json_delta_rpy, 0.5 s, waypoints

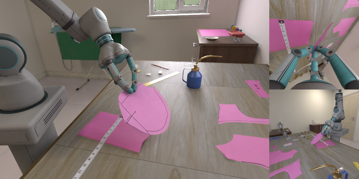R 44 -400 929, -41 -44 -80, -55 -59 60, 0, tips 0 -10 181, 8 6 182, -7 6 180. Camera -535 -455 1220, 89 6 -45, 4 -100 -5

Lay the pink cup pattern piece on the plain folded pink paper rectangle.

{"arm": {"position": {"x": 15.4, "y": 91.3, "z": -80.5}, "rotation": {"roll": 1.1, "pitch": -1.0, "yaw": -0.4}, "thumb": {"thumb_x": 0.0, "thumb_y": 8.6, "thumb_z": -4.1}, "index": {"index_x": -8.3, "index_y": -6.2, "index_z": -4.9}, "middle": {"middle_x": 6.2, "middle_y": -5.5, "middle_z": -4.1}}}
